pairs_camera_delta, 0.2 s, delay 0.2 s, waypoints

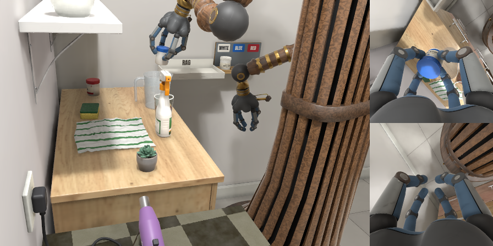R 308 13 1614, 22 84 50, -85 41 -32, 33, tips 0 -27 179, 26 0 179, 0 26 179, -26 0 179. L -91 -298 1402, -42 75 52, 87 17 45, 48, tips 0 33 178, 33 0 178, -1 -34 178, -35 1 178. Base. Camera 1319, 6 -92 -39

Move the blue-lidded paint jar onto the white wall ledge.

R: position x=+0 y=+0 z=+0 grip=+1 thumb thumb_x=+0 thumb_y=-1 thumb_z=-1 index index_x=+0 index_y=+0 index_z=+0 middle middle_x=+0 middle_y=+0 middle_z=+0 ring ring_x=+0 ring_y=+0 ring_z=+0 | L: position x=+49 y=-24 z=+88 rotation rx=-3.0 ry=+20.4 rz=+5.8 grip=-15 thumb thumb_x=+0 thumb_y=-15 thumb_z=-7 index index_x=-17 index_y=-3 index_z=-7 middle middle_x=+1 middle_y=+19 middle_z=-8 ring ring_x=+23 ring_y=+5 ring_z=-11 | base forward=+0 left=+0 turn_left=-0.1
